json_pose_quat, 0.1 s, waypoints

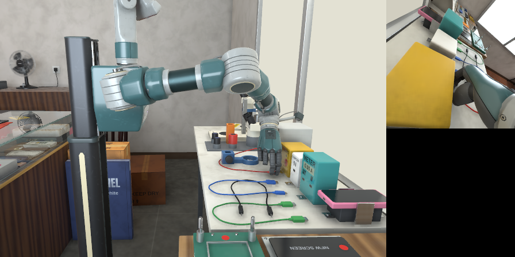R 548 -108 15, 4 0 -100, -24 -97 -1, 5, tips 15 37 124, 24 58 125, 6 57 125, -10 41 61, -21 40 55. Base. Camera 233 -970 358, 5 97 -22, 100 -5 1
{"arm": {"position": [0.548, -0.108, 0.015], "rotation": [0.001, -0.992, 0.121, -0.020], "gripper": 0.005, "thumb": [0.015, 0.037, 0.124], "index": [0.024, 0.058, 0.125], "middle": [0.006, 0.057, 0.125], "ring": [-0.010, 0.041, 0.061], "little": [-0.021, 0.040, 0.055]}, "base": [0.000, 0.000, 0.000]}

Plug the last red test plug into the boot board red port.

{"arm": {"position": [0.537, -0.111, 0.044], "rotation": [0.002, -0.998, 0.065, -0.024], "gripper": 0.000, "thumb": [0.018, 0.061, 0.114], "index": [0.022, 0.047, 0.121], "middle": [0.005, 0.047, 0.120], "ring": [-0.010, 0.041, 0.058], "little": [-0.021, 0.041, 0.054]}, "base": [0.000, -0.001, 0.000]}
